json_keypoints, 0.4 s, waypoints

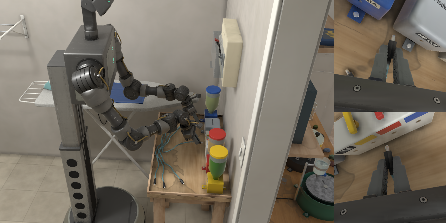R 593 -30 56, 49 9 -87, -19 -96 -21, 11. L 603 177 56, 47 -7 -88, 22 -96 20, 11. Base. Camera 422 -1563 1298, 0 83 -56, 100 1 2
{"right": {"points": [534.7, -40.7, 160.7, 595.9, -14.7, 59.7, 590.1, -44.3, 53.2]}, "left": {"points": [546.1, 185.9, 161.5, 606.3, 162.4, 59.2, 599.5, 191.9, 53.1]}, "base": [0.0, 0.0, 0.000]}

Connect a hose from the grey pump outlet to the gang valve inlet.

{"right": {"points": [534.7, -26.0, 157.9, 593.3, 5.8, 57.6, 592.2, -13.8, 52.8]}, "left": {"points": [547.0, 193.1, 157.1, 602.5, 157.2, 56.5, 603.0, 176.6, 51.8]}}
